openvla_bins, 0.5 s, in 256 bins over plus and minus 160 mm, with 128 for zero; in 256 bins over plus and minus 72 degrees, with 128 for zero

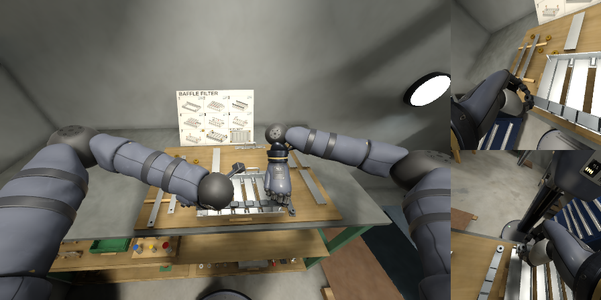R 192 167 502, 20 77 60, -22 64 -74, 6, tips 16 32 124, 18 60 125, 7 45 63, -10 43 56, -22 42 51. L -86 177 492, 0 76 65, 74 44 -51, 6, tips 17 -32 124, 18 -60 126, 7 -45 63, -10 -43 56, -22 -42 51. Base. Camera 1401, 0 -76 -65

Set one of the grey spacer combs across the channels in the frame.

127 130 130 127 128 128 0 128 128 128 128 128 128 128 128 128 128 128 128 128 128 128 128 131 130 127 128 128 0 128 128 128 128 128 128 128 128 128 128 128 128 128 128 128 128 128 128
